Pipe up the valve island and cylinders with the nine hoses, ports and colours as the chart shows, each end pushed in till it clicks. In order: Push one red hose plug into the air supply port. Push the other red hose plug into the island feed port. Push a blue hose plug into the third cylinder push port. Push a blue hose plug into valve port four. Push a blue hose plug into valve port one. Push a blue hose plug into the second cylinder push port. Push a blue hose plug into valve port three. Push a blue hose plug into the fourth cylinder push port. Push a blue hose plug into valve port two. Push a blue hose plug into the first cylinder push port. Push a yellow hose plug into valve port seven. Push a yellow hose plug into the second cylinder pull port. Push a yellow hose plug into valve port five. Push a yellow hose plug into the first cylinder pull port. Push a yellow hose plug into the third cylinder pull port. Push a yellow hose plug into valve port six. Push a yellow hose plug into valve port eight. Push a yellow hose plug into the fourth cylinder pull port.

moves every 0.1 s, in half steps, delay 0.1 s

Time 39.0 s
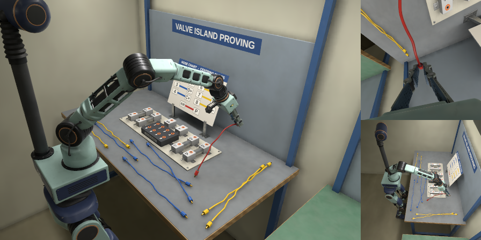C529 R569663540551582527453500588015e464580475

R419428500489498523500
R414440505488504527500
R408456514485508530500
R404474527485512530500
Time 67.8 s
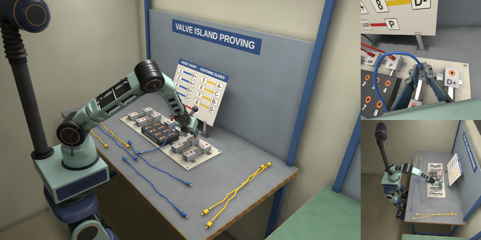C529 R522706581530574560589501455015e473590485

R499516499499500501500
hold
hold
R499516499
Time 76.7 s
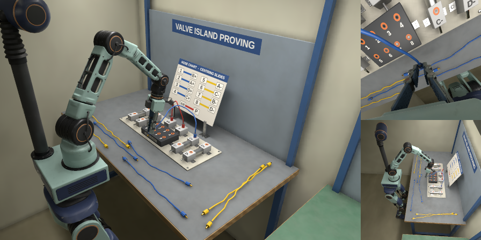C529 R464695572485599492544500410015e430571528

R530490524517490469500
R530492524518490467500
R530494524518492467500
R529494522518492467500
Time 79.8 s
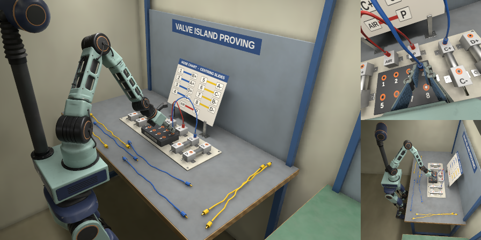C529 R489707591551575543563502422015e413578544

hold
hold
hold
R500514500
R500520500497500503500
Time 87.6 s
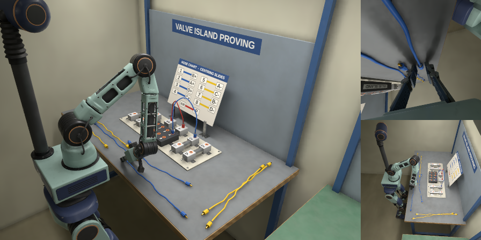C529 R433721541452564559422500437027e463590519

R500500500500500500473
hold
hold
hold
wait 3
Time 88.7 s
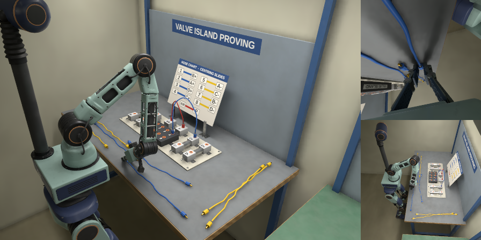C529 R433721541452565559422500437015e462590520

R497432520484486487500
R496424535481480485500
R495438557480478480500
R494456572481478479500
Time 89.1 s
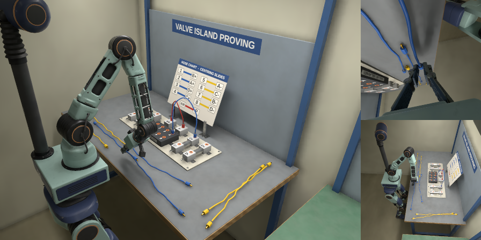C529 R433707545453575547429500429015e440571518

R493470582481478479500
R491476586483478478500
R489482589486480475500
R489484592487480473500
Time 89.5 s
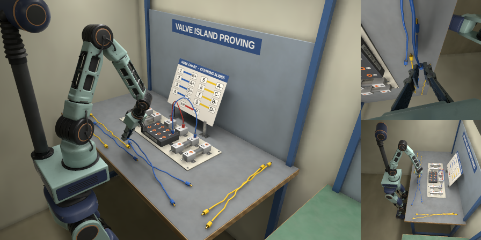C529 R432700563461588527443499418015e421563519

R489488592486480475500
R489490592487480473500e446520550
R490490588490480473500
R491490586491478472500
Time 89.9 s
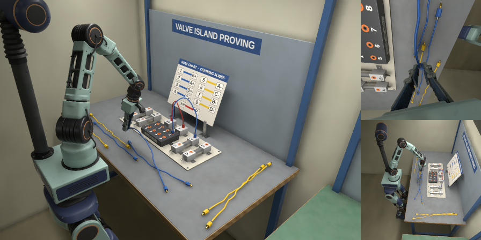C529 R429697583476597511457500410015e409565528

R497492583490478470500
R501492579491478472500
R505492572493478470500
R511492563495478470500
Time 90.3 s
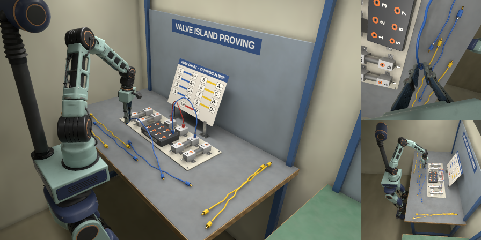C529 R429695602496600501473500404015e398572539

R518494556497478469500
R528494549497478469500
R540494539498478470500
R550494526501480470500
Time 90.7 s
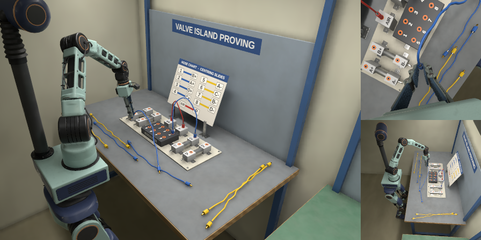C529 R433693615519598498490500401015e389580546

R561494515502478469500
R569496506501478467500
R575498503502478469500
R578502503502478469500
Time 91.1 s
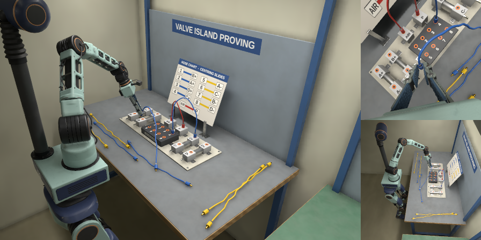C529 R445692619541591503506501400015e384583548

R578512506505478469500
R574520510505480472500
R552534506504486479500
R527544504503492489500
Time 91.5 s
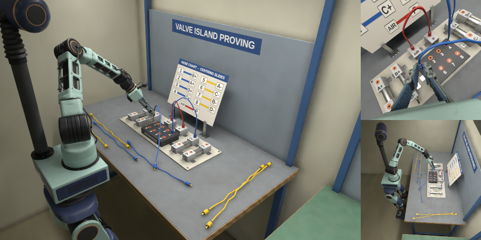C529 R462695621559580514522500403015e380588552

R510534501
R504522499
R501512499
hold
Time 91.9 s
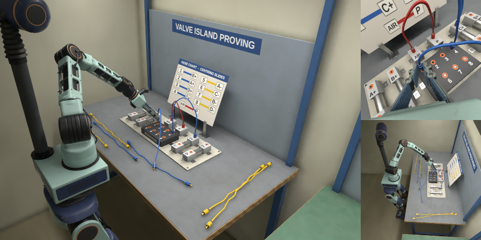C529 R466702621562576517526500403015e378594556

hold
hold
hold
R499508499500500497500
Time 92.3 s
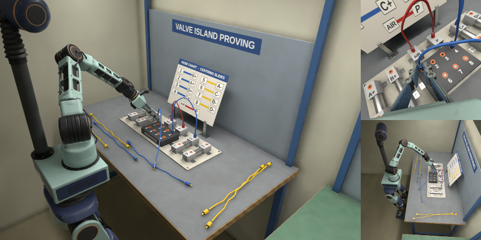C529 R466703621562577517526500403015e378595556

R497516497498500493500
R496514499
R497510500500500497500
R501508499
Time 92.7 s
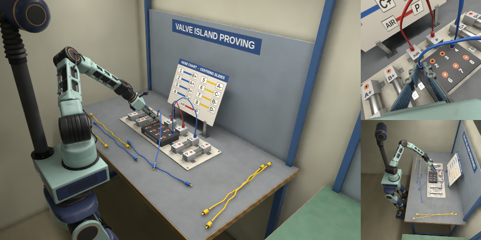C529 R465705621564575516526499403015e375598557

R501510499
R500514500
R500516500
R500514500500500503500
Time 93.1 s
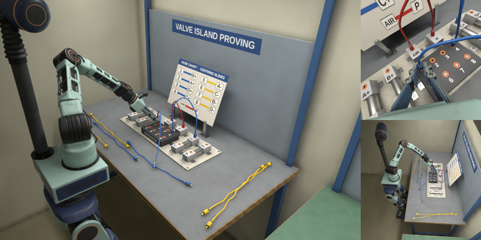C529 R465707621565574517526499403015e374600558

hold
hold
hold
hold
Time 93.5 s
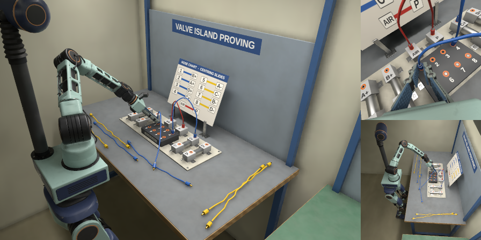C529 R465708621564575517526499403015e375600558

hold
R500514500
R499522499
R499528499499500504500
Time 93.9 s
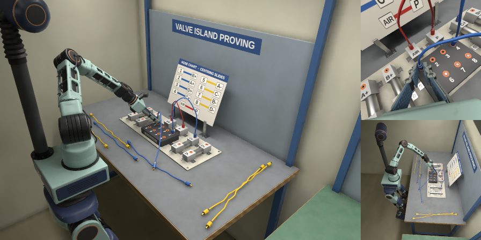C529 R465708621564575517526499403015e375600558

R499532499
R499530499
hold
hold
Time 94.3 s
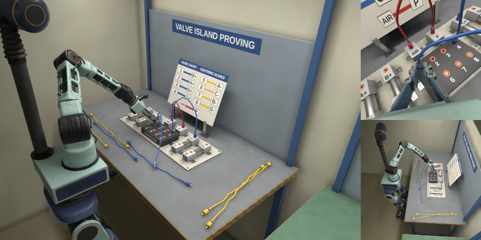C529 R466710621564574517526500403015e374602559

hold
R499512499497500503500
R499502499497500500500
R499498499
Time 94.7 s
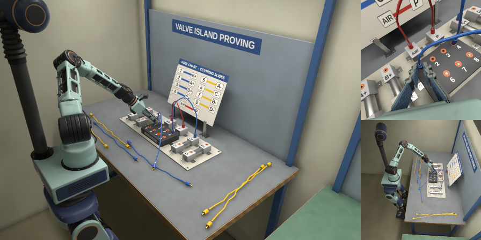C529 R466710621565574517526500403015e374602559

R499496499
hold
hold
R499496499500500500514
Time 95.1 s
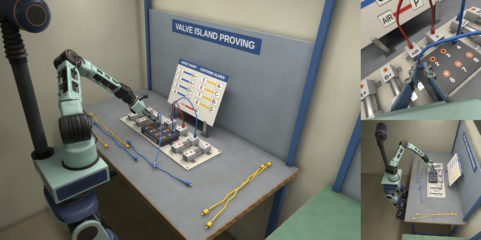C529 R466710621564575517526499403015e374601559

hold
hold
hold
R494494497
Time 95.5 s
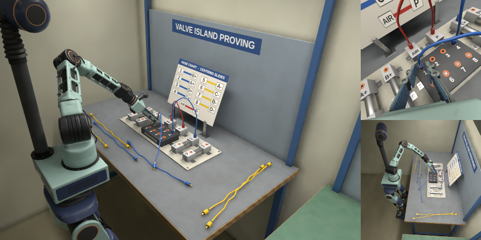C529 R465709621564575517526499403029e374601558

R483480495500498503500
R473464482499492510500
R467450462496484518500
R472452442492480523500
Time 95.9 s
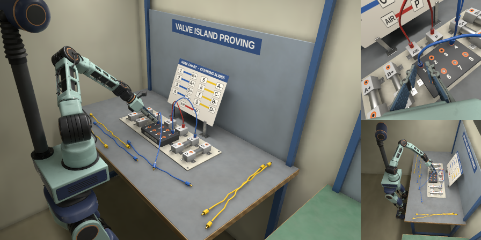C529 R462705619562577518529500404030e374594555

R489468431489478526500
R503482428486476528500
R510486426485474527500
R512488425485474527500
